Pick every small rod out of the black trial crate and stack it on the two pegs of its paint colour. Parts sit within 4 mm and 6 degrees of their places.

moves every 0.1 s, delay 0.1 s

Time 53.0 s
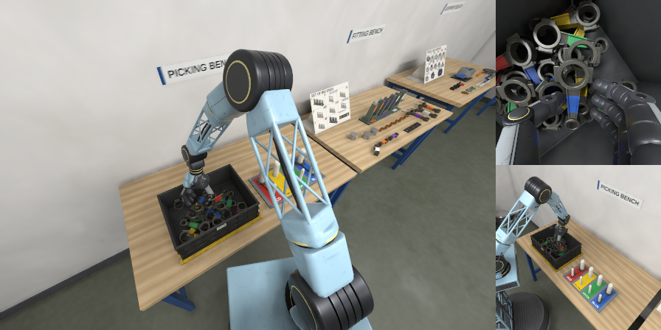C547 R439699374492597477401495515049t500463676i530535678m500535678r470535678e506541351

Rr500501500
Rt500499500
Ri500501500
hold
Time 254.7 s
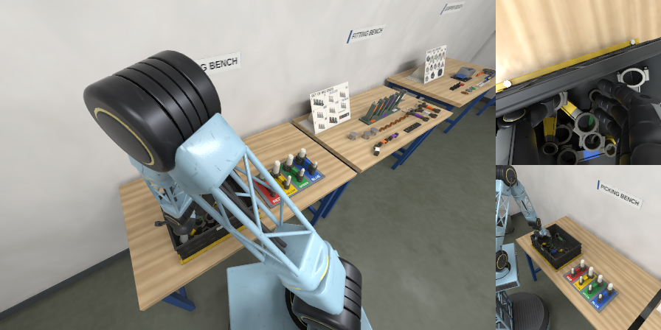C547 R428706343478595520482476595065t500455676i530543678m500543678r470543678e474531304

R499502506
R500502503t500503500
hold
R500502503t500504500
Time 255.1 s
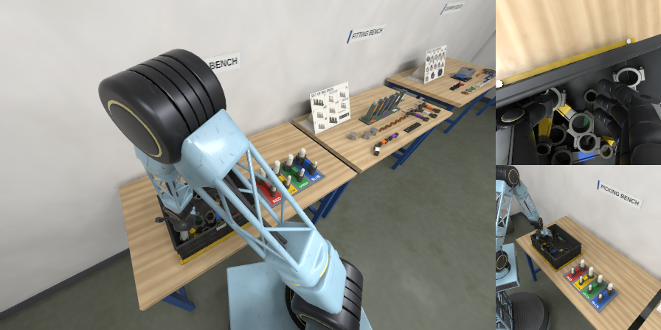C547 R427706346478596519482477596068t500452676i530543678m500543678r470543678e475531307

R499502508t500505500
R498502514
R497503519t500506500
R497503520
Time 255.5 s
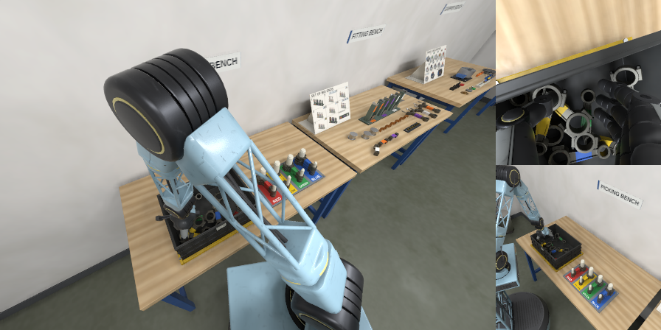C547 R427705348478596519482477596068t500452676i530543678m500543678r470543678e476532309

R497503520t500506500
R496500517
R496499516
R496500515t500501499
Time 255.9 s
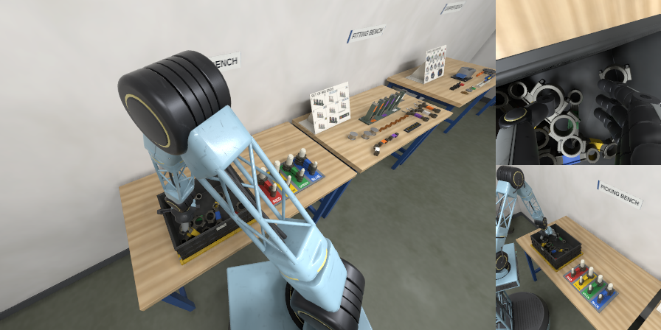C547 R425706356478595519482476596063t500457676i530543678m500543678r470543678e476534314

R498500510
hold
Rt500499500
hold
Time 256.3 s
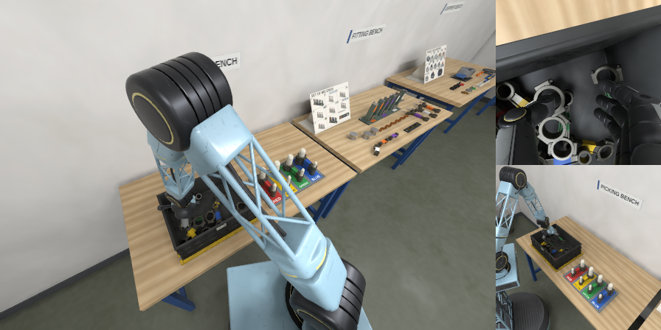C547 R424706360478595520482476595063t500457675i530543678m500543678r470543678e477535316

R500497500t500499500
R500488500t500499500
R501476500t500498500
R501462500
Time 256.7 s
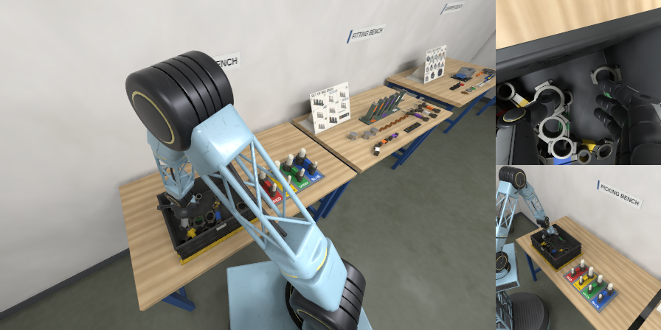C547 R424704360477595520482476595064t500456675i530543678m500543678r470543678e478533315

R501452500
R501447500500496499500
R502449499499491498500
R503464498498483498500e539483506
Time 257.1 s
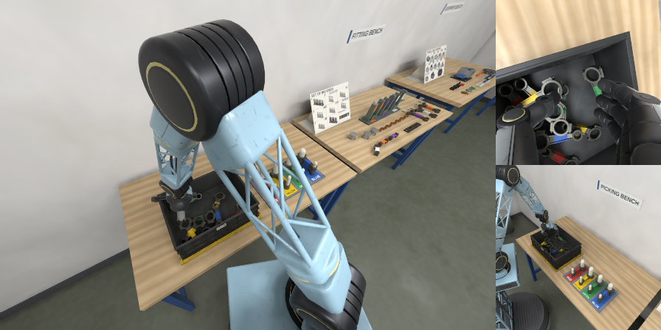C547 R424686360477595520481475595065t500455675i530543678m500543678r470543678e490523309

R504480497497477497500e530492515
R505490496496473496500e522498518
R504492495496470495500e519500520
R505494494497467495500e517503523
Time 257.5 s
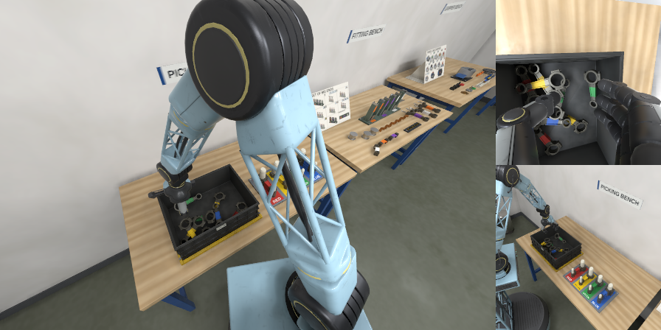C547 R426675358477597510453479586065t500455675i530543678m500543678r470543678e503518312

R506497494497464495500e515505525
R506498493498460494500e511507524
R506499492499457493500
R506500491500455492500
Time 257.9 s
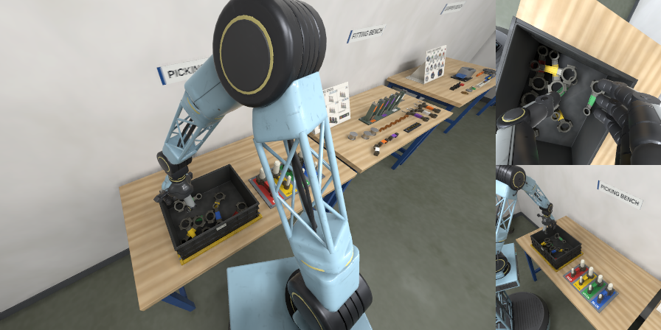C547 R428673355482598497416486553065t500455675i530543678m500543678r470543678e509519320

R506501491501455492500
R506500491502456493500e494505504
R507500490503456493500
R507500489505456494500
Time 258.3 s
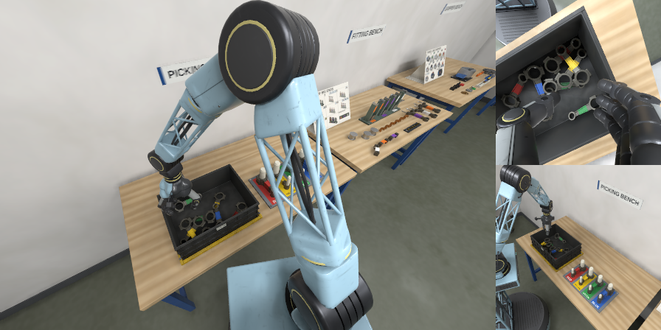C547 R431674351497600492400496491065t500455675i530543678m500543678r470543678e509522325

R508501488506456495500
R509503486507456496500
R511504484507458497500
R512506484506464498500
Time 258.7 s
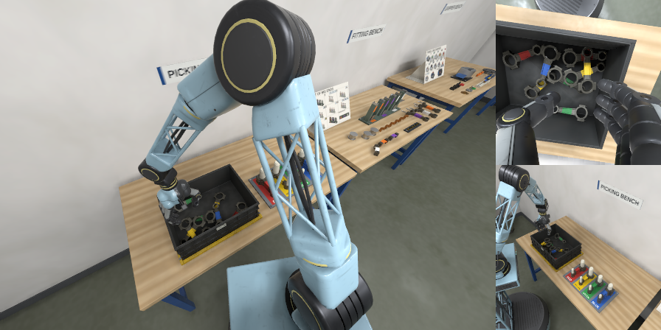C547 R435674347506600501425505434065t500455675i530543678m500543678r470543678e508521323

R512506486504472499500
R507504491503485500500
R503501496501495500500
hold
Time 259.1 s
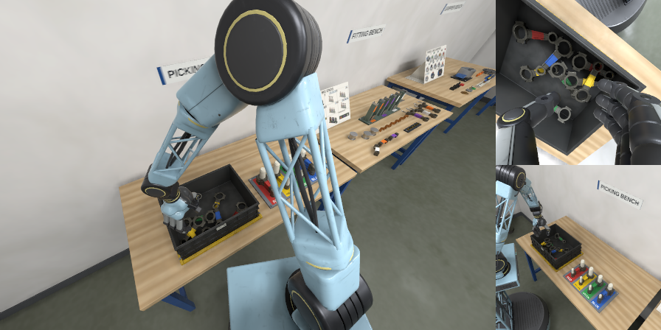C547 R439676342505599511458512410065t500455675i530543678m500543678r470543678e509519320

R500500501
hold
hold
R500508498498504501500t500500501i500499500m500499500r500499500
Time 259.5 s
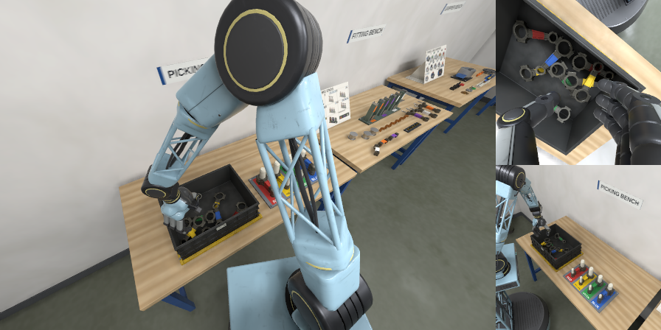C547 R439676341505599510458512410065t500455675i530543678m500543678r470543678e509519320

R499517496496508503500t500504500i500496500m500496500r500496500
R499524495494510504500t500508500i500492500m500492500r500492500
R499525495494511505500t500510500i500490500m500490500r500490500
R499525495494511505500t500512500i500488500m500489500r500489500
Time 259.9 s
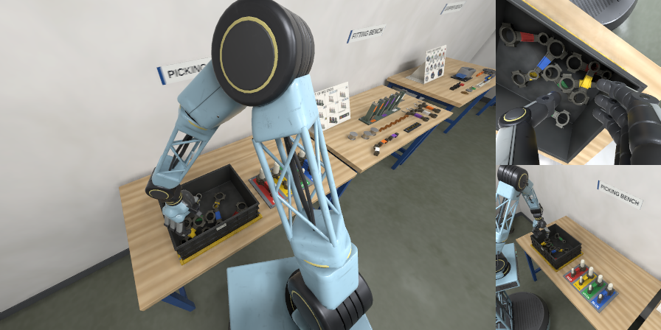C547 R439682340503600505450506414059t500458676i530539678m500540678r470539678e507522324

R498525495494512505500t500502500i500498500m500499500r500499500
R498525494494512506500t500511498i500494499m500494499r500495499
R499525494494511506500t500502500i500497500m500498500r500498500
R500524495495510506500t500504500i500496500m500495500r500495500
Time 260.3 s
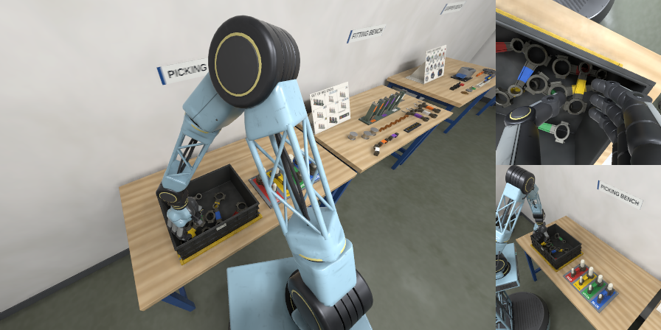C547 R438692337496600497436495423042t500466676i530531678m500532678r470532678e504527331

R500525495496510505500t500504500i500497500m500498500r500498500
R500523496497508505500t500514496i500493498m500493498r500494498
R499523496498505503500t500519493i500489497m500490497r500491497
R499521498499502501500t500497501i500501500m500500501r500501501
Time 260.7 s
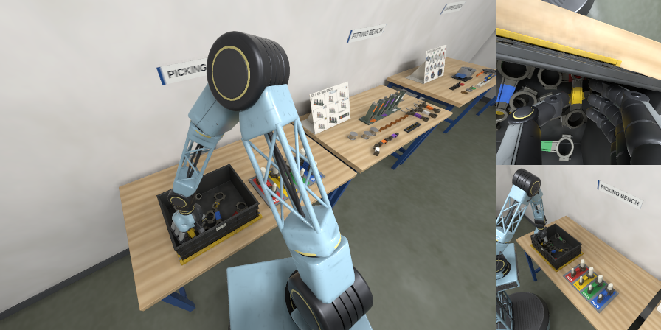C547 R437702336488599492427486434030t500474675i530525678m500527677r470526677e501532337

R499518499
R500511500t500487505i500506502m500505502
R501505500t500494502i500503501r500503501
hold
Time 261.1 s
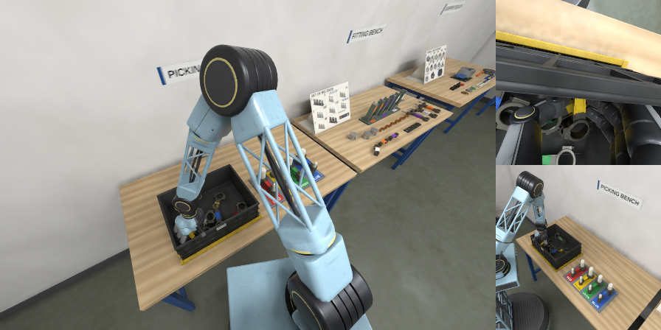C547 R437710335487599491426484435030t500473675i530526678m500526678r470526678e497537340

R500500500500500500500
hold
Rr500500499
hold
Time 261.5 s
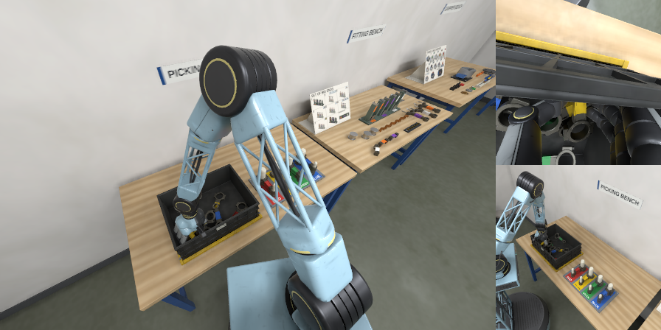C547 R437710335486599491426483435032t500471676i530527678m500526678r470527679e497537341

hold
Rt500504500i500496500m500497500r500497500
Rt500505500i500495500m500495500r500496501
Rt500505500i500495500m500495500
Rt500505500i500495500m500494500r500501500
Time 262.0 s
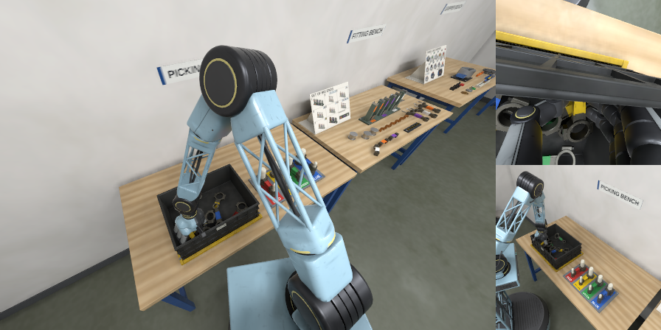C547 R437710335486599491426483435028t500474676i530524678m500525678r470524678e497537341

Rt500505500i500495500m500494500
R502501501t500505500i500499500m500494500
Rt500499500m500492499
Rt500499500
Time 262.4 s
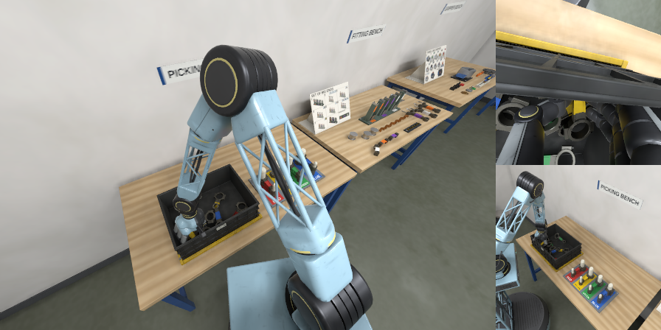C547 R437710335486599490426483435024t500478676i530521679m500524680r470526678e497537341

Rm500491499
hold
Rm500491499
R501502501m500490498
hold
Rm500489498
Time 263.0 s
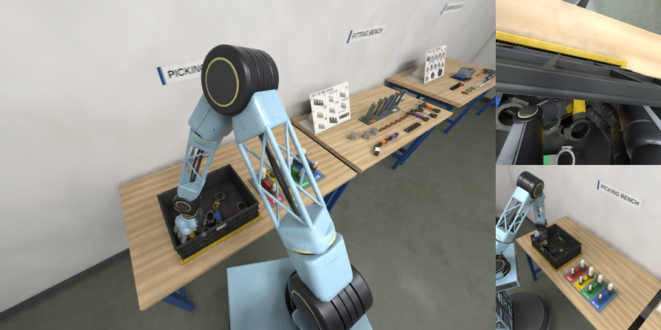C547 R437709335486598490426483435023t500476676i530521678m500522680r470526678e498537341

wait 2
R501503501t500506498i500497499m500493497r500497499
Rt500516494i500491497m500488495r500492498
Rt500525489i500487495m500483493r500487496
Rt500526488i500486495m500481493r500486496
hold
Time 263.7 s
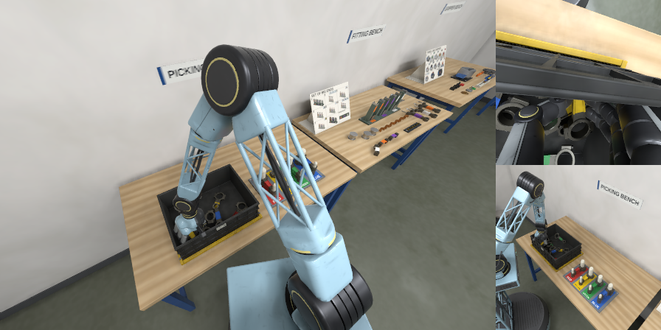C547 R437709335486598490426483435017t500479675i530519677m500520679r470524678e498537341

hold
Ri500488496
R501498501
R501490500
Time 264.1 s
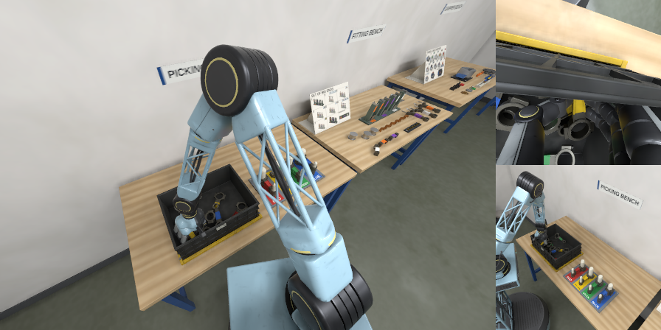C547 R437709335486599490426483435017t500479675i530519677m500519679r470524678e498537341

R501480500t500522490i500489496m500484494r500488496
R501470501501500499500t500523489m500483494
R501461502t500525489i500489496r500487496
R501453503502500498500
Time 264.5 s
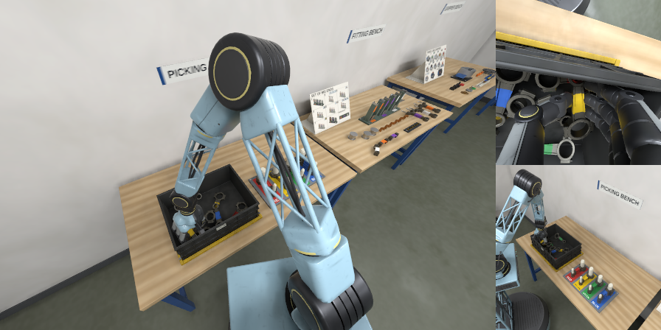C547 R437701335487599491426485435016t500479675i530518677m500519679r470523678e502533338

R502449504502500498500
R502450504502500497500
R502458505
R501467504501500498500
